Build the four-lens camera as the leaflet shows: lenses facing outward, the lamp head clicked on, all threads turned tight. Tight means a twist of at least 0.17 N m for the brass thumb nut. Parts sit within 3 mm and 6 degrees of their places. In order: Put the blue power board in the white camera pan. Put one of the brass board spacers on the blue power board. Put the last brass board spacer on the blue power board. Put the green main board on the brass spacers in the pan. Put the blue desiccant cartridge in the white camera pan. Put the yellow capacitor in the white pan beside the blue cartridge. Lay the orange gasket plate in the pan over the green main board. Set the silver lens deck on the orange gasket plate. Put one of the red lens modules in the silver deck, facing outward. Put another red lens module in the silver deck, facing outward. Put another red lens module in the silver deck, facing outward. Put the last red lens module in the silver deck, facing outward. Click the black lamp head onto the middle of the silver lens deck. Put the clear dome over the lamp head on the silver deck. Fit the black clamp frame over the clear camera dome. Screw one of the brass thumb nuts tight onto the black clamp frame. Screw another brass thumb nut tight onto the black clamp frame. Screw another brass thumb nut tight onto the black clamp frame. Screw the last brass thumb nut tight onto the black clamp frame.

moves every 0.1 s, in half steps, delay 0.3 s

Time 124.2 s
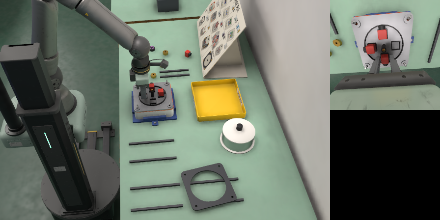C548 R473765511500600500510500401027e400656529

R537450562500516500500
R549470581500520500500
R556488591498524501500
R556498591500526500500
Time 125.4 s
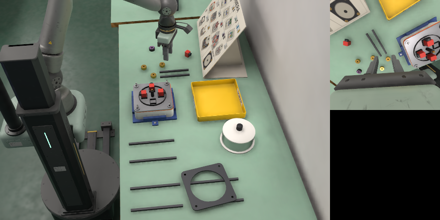C548 R499751555499600499466499406038e413665553

R552528586500522500500
R548536577502520499500
R537544559502516499500
R525548539502510499500
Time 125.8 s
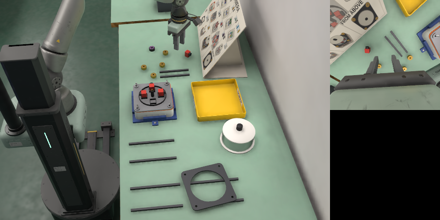C548 R511755575500600499446499416038e423677566

R512544519502506499500
R505534506
R500518500
hold
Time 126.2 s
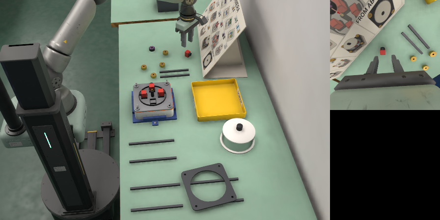C548 R519764588499600499437499423038e432688573

hold
R500500500
hold
hold
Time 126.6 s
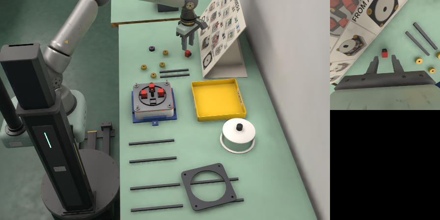C548 R519769589500600500436500423038e432690574

R500516500500502500500
R500532500500504500500
R500538503500504500500
R500534503
R500528500
R502520499
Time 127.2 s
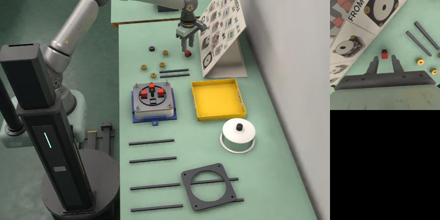C548 R519772589500600500435500424038e433691575

R500510500
hold
R500500500
R500500500500500500462
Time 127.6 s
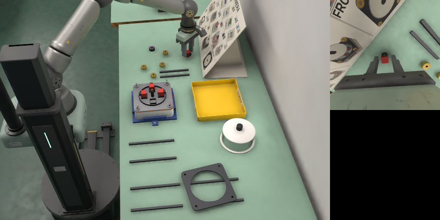C548 R519779590500600500434500425038e434693576

hold
hold
hold
hold
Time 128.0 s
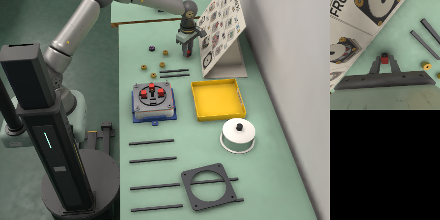C548 R519779590500600500434500425019e434693576

hold
R499478498500502500500
R498456494500504500500
R490446477500506500500
R480446457500510500500
R471450435500516500500
